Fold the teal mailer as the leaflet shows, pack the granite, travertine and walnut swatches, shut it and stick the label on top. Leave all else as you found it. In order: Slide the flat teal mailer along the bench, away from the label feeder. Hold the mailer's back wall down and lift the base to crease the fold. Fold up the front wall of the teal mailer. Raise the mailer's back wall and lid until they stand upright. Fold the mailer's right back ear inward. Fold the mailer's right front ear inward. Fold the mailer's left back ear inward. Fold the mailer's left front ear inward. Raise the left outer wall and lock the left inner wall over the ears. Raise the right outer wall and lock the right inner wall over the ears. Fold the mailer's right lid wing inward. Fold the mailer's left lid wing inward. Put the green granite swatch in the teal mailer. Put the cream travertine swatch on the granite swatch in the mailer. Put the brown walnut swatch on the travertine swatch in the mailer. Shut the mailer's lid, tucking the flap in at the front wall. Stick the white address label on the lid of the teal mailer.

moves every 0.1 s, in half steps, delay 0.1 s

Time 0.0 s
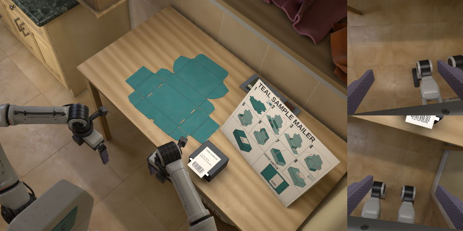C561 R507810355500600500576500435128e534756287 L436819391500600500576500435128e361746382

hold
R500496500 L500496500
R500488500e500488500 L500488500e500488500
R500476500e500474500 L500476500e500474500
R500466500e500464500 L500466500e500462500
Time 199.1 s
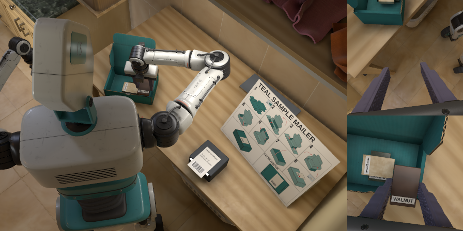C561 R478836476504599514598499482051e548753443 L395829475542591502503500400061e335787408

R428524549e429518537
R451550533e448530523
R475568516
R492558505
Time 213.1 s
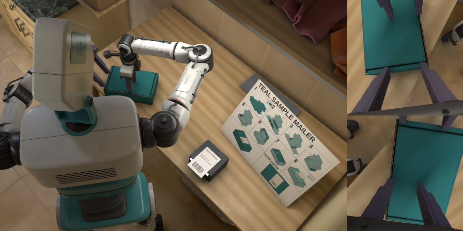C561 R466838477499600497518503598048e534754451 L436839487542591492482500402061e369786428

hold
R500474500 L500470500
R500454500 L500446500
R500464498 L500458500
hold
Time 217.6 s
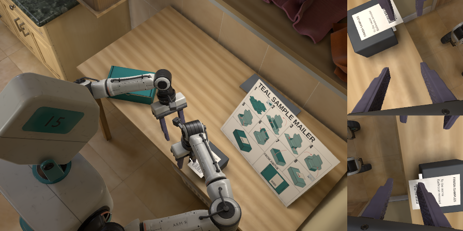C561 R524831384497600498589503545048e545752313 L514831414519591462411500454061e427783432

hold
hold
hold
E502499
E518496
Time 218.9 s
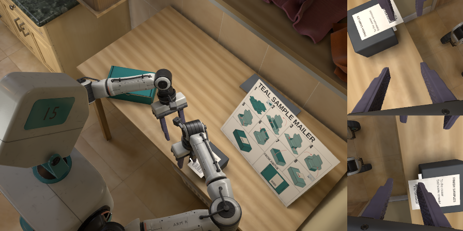C561 R524831384497600498589503545048e545752314 L514831414519591462411500454061e427783433

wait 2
R502500499502500499480 L498500504500498500460
R504496495510496490500 L487498520497484502460
R503490490520490480500 L477496535494470505460
R502486489525488476500 L470494543492464506460
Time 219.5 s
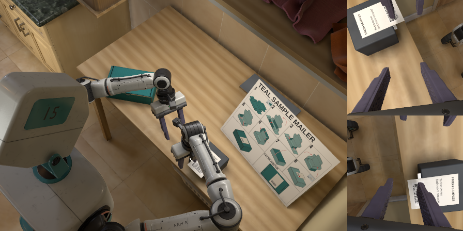C561 R525831384500600501589499547047e546751312 L513831416520590462413499450054e426784434

R503486488525490476500 L470494543490464507467
R504486489525490476500 L471496545490464507500
R504486489525488476500 L471496545492464506500
R502486489525488476500 L471496545492464506500
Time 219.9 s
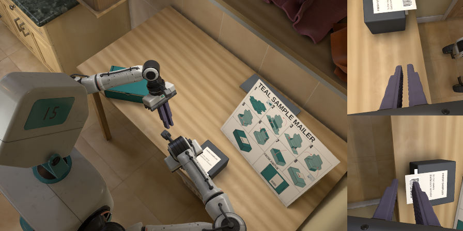C561 R526828381517596521582474551028e547750301 L506830425526589463430491429000e416786438

R502486489523490477500 L471496545490464507500
R506486491523490477500 L472496546492464506500
R509484496525490476500e497508460 L471496545492466506500
R518488511525488476500 L471496545492466506500
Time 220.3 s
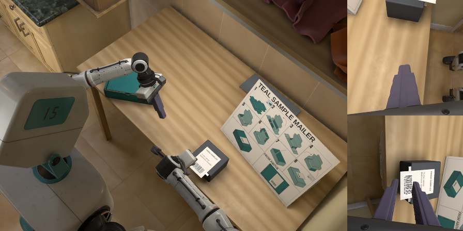C561 R526825379531586540571451551028e547752291 L500829435532588466453483413000e408788441

R531494524525488476500 L471496545492464506500
R536502521525488476500 L470498546490464507500
R534506509526488478500 L471496547491464504500
R529506495526486478500 L469496546492464506500
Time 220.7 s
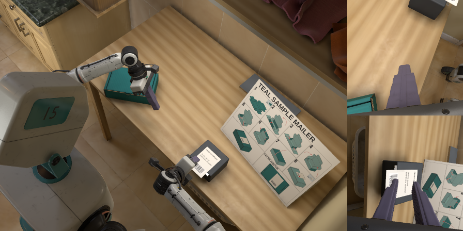C561 R533824383541568560554429544028e546758281 L493828446538588470482475405000e397789444

R522506483526486475500 L471496545492464506500
R511506469526488475500 L471496545492464506500
R497506457526488478500 L470500546490464507500
R470508445526486478500 L468502547490464507500
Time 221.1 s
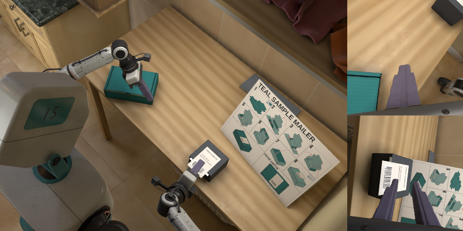C561 R536825379544551574539415535028e542762269 L487827455541587475506470405000e392789445

R449518443525488476500 L471504547492464506500
R462544473523492475500e498554524 L471504547492464506500
R488564507522496476500e509574568 L470506546492464506500
R498546517516498485500 L469506549492464506500e475492507
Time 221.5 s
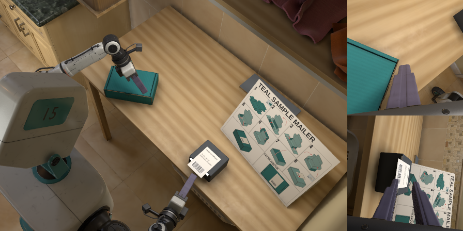C561 R529833369545526585519404519028e539774267 L479828466544588481536464414000e385789446

R499514508 L469504546492464506500
L467502545492464506500
L468504547492464506500
L469506549492464506500
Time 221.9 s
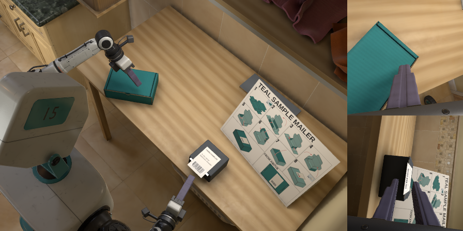C561 R529837370546520587515402514028e539776270 L472829476544589487560461430000e380788447

L470506546492464506500
R500500500 L467504545492464506500
L467504545490464507500
L468506547490464507500
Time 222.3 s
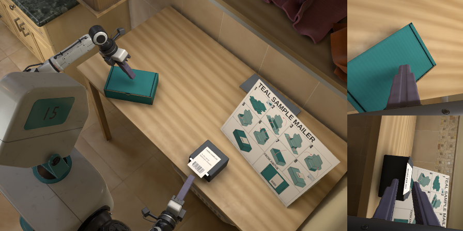C561 R529837371546520587515402514028e539776270 L465830486542590493578460452000e378787447

L468504547493464508500
L467504545493464508500
L470502543494468505500
L482502526495480504500
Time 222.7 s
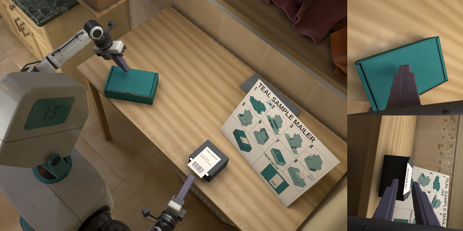C561 R529837371546520587515402514028e539776270 L458831496539592498590462477000e378785448

L494502509
hold
hold
hold
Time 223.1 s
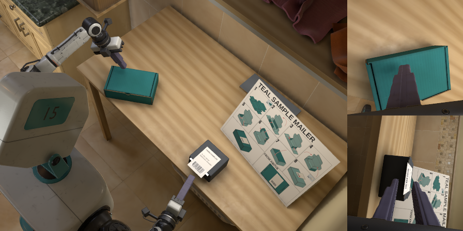C561 R529837371546520587515402514028e539776270 L457831499538593499591463483000e378785448

hold
R511504522
R520508543
R522506546
R519504535
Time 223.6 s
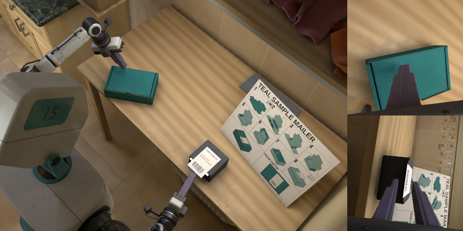C561 R531838375546520587515402514028e539777273 L457831499538593499591463483000e378785448

R511502522
R506500511
hold
hold
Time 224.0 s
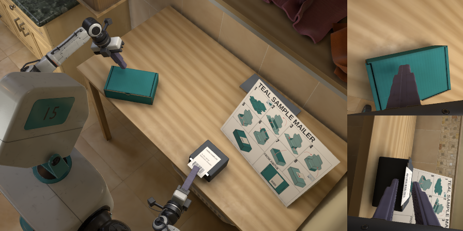C561 R534838381546520587515402514028e540778276 L457831499538593499591463483000e378785448

R500500500
hold
R500500500499500498472
R500498500
hold
R500496500
R500496500
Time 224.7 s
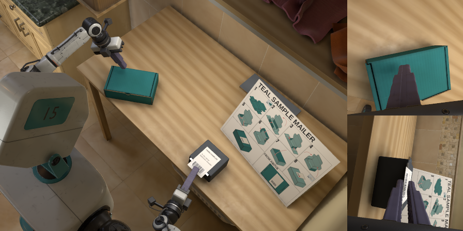C561 R534838381546520586515402515002e540778276 L457831499538593499591463483000e378785448

hold
hold
R500500500
R499498498
R498490497
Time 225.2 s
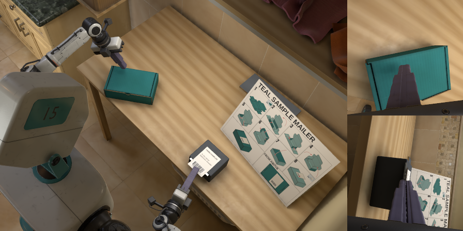C561 R534837381546520586515402514000e540778276 L457831499538593499591463483000e378785448

R493478490
R486458475
R483444465e497466460
R487460477
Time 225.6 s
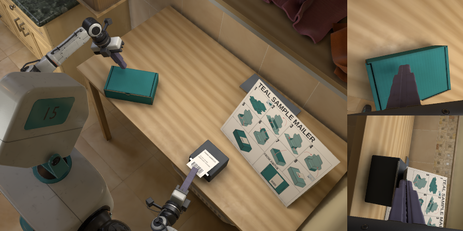C561 R532829376546520586515402515000e540773270 L457831499538593499591463483000e378785448

hold
L500500500
hold
R496496505503498500500
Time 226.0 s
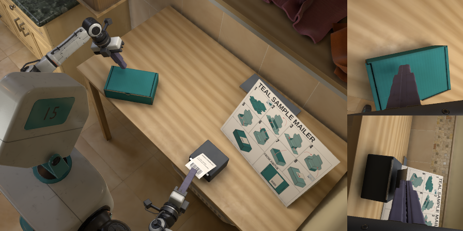C561 R531827375546520586515402515000e540772269 L457831499538593499591463483000e378785448

R477482535501494502500
R458468570500488500500
R447472588497484500500e516514573
R443486594498484501500e515516586
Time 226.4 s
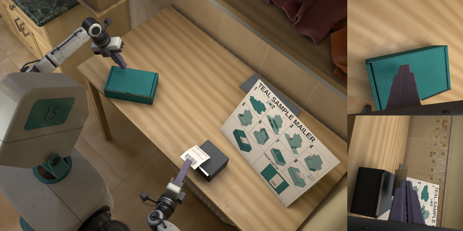C561 R523822388539520590514402516000e542774278 L457831499538593499591463483000e378785448

R443494596500484500500e511520590
R441498595500482500500e503518590
R440498593498482501500e496514591
R442498592498484501500e494510588
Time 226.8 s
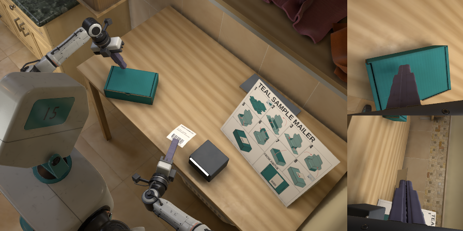C561 R510821409527521594512402518000e543778298 L457831499538593499591463483000e378785448

R443498594498484501500e488508587
R441500595498482501500e483504583
R442502592498482501500e479502581
R442506592498484501500e475502579
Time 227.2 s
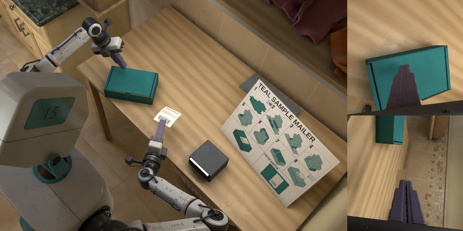C561 R499821427517521596511403520000e540779312 L457831499538593500591463483000e378785448

R442508592498484501500e469502579
R442506592500482500500e466500574
R443510591499482498500e462500572
R443510591497484500500e456500568
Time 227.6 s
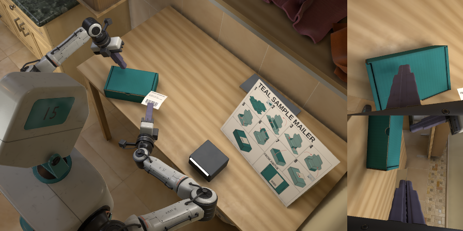C561 R485823449503522598507403522000e531780334 L457831499538593499591463483000e378785448

R442508592498484501500e451500568
R442508592498482501500e447502563
R443510591498482501500e442504559
R447510583498484501500e438506554
